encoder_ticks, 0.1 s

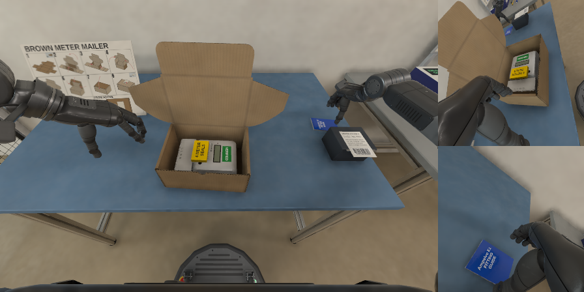R joints 77 56 -76 65 70 -52 20, 621 -468 939, 1 0 -100, 99 -14 1, 88, tips 15 -4 124, 21 98 125, 4 98 125, -13 99 122, -27 99 105. L joints 105 81 -88 127 110 -65 -14, 342 241 1074, 0 0 -100, -50 87 0, 88, tips 15 6 124, 20 -95 127, 4 -99 125, -13 -100 121, -27 -96 106. Torso joints 311. Base. Head 0 50. Camera 82 0 1396, 62 0 -78, 0 -100 0
2923,2691,1186,2784,2843,1454,2271,88,15,-4,124,21,98,125,4,98,125,-13,99,122,-27,99,105,3244,2971,1047,3496,3296,1311,1889,88,15,6,124,20,-95,127,4,-99,125,-13,-100,121,-27,-96,106,311,0,0,2048,2049,2616

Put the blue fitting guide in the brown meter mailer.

2895,2680,1185,2764,2840,1486,2268,88,15,-4,124,21,98,125,4,99,125,-13,99,122,-27,99,105,3244,2970,1047,3496,3296,1311,1889,88,15,5,124,21,-100,125,4,-99,125,-13,-100,121,-28,-99,105,311,0,0,2048,2049,2616
